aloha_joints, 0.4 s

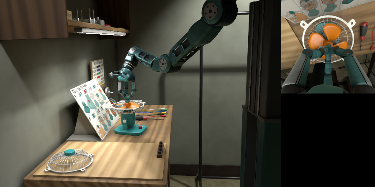R joints 52 47 60 41 -102 100, 465 -375 193, 0 -1 -100, -78 -62 1, 0, tips 0 -7 149, 5 3 148, -6 3 148. Torso joints 818. Base. Camera 383 1102 495, 1 -98 -19, -100 0 -3
[0.900, 0.812, 1.046, 0.709, -1.784, 1.753, 0.00, 0.000, -0.007, 0.149, 0.005, 0.003, 0.148, -0.006, 0.003, 0.148, 0.818, 0.000, 0.000, 0.000]

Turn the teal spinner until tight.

[0.841, 0.617, 1.404, 0.354, -1.417, 2.622, 0.06, 0.000, 0.008, 0.140, -0.014, -0.008, 0.135, 0.013, -0.008, 0.134, 0.817, 0.000, 0.000, 0.000]
